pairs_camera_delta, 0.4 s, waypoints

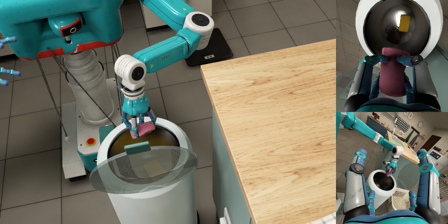R -455 -147 1105, 100 1 4, 0 91 -42, 126, tips 0 -73 123, 72 0 123, 0 72 123, -72 0 123. L -89 49 1211, 8 79 61, 18 -61 77, 36, tips 0 23 123, 21 0 123, 0 -27 124, -27 0 123. Camera 1702, -9 -63 -77

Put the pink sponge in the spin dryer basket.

R: position x=+0 y=+0 z=+0 | L: position x=+1 y=+9 z=+7 rotation rx=+0.6 ry=-0.3 rz=+0.2 grip=-3 thumb thumb_x=+0 thumb_y=+0 thumb_z=+0 index index_x=+0 index_y=+0 index_z=-1 middle middle_x=+0 middle_y=+4 middle_z=-1 ring ring_x=+4 ring_y=+0 ring_z=-1
